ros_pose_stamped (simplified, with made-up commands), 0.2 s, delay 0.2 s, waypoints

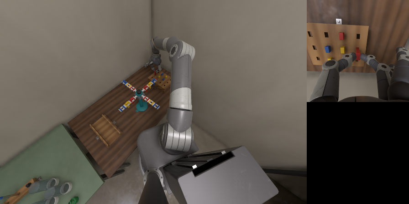R 751 -177 127, 1 0 -100, 88 47 1, 7, tips 0 -16 175, 30 112 167, 0 15 177, -30 111 168. Base. Camera 3 132 869, 47 -18 -86, -36 -93 0
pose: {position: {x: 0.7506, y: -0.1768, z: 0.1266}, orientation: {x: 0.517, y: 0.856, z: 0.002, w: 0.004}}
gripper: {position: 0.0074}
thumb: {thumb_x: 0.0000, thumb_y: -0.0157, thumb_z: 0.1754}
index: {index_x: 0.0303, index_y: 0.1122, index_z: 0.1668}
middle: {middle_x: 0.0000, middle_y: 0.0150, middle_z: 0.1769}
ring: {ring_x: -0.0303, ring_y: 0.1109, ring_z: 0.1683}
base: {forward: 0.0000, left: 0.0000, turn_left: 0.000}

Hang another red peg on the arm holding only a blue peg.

pose: {position: {x: 0.7390, y: -0.1629, z: 0.1750}, orientation: {x: 0.552, y: 0.834, z: 0.017, w: 0.011}}
gripper: {position: 0.0000}
thumb: {thumb_x: 0.0000, thumb_y: 0.0046, thumb_z: 0.1660}
index: {index_x: 0.0303, index_y: 0.1041, index_z: 0.1718}
middle: {middle_x: 0.0000, middle_y: -0.0159, middle_z: 0.1615}
ring: {ring_x: -0.0303, ring_y: 0.1083, ring_z: 0.1700}
base: {forward: 0.0006, left: 0.0000, turn_left: 0.000}
